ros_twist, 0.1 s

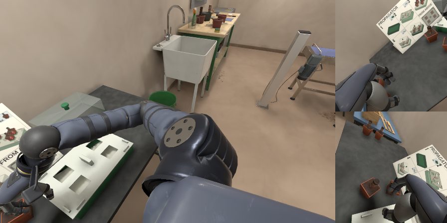R 461 -87 143, 1 1 -100, 70 71 1, 40, tips 15 20 124, 24 74 125, 6 74 125, -10 40 66, -21 39 59. L 421 300 224, 0 0 -100, -97 26 0, 34, tips 15 -22 124, 24 -72 126, 6 -71 125, -10 -41 66, -21 -39 60. Base. Head -72 42. Camera 76 -79 600, 23 -70 -67, -95 -31 0

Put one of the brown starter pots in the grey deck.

right_twist: {linear: {x: -0.011, y: 0.172, z: 0.030}, angular: {x: -0.09, y: 0.01, z: -0.67}}
right_gripper: {position: 0.040}
right_thumb: {thumb_x: 0.000, thumb_y: 0.000, thumb_z: 0.000}
right_index: {index_x: 0.000, index_y: 0.000, index_z: 0.000}
right_middle: {middle_x: 0.000, middle_y: 0.000, middle_z: 0.000}
right_ring: {ring_x: 0.000, ring_y: 0.000, ring_z: 0.000}
right_little: {little_x: 0.000, little_y: 0.000, little_z: 0.000}
left_twist: {linear: {x: 0.000, y: 0.000, z: 0.000}, angular: {x: 0.00, y: 0.00, z: 0.00}}
left_gripper: {position: 0.034}
left_thumb: {thumb_x: 0.000, thumb_y: 0.000, thumb_z: 0.000}
left_index: {index_x: 0.000, index_y: 0.000, index_z: 0.000}
left_middle: {middle_x: 0.000, middle_y: 0.000, middle_z: 0.000}
left_ring: {ring_x: 0.000, ring_y: 0.000, ring_z: 0.000}
left_little: {little_x: 0.000, little_y: 0.000, little_z: 0.000}
cmd_vel: {linear: {x: 0.000, y: 0.000}, angular: {z: 0.00}}
head: {pan: 0.00, tilt: 0.00}
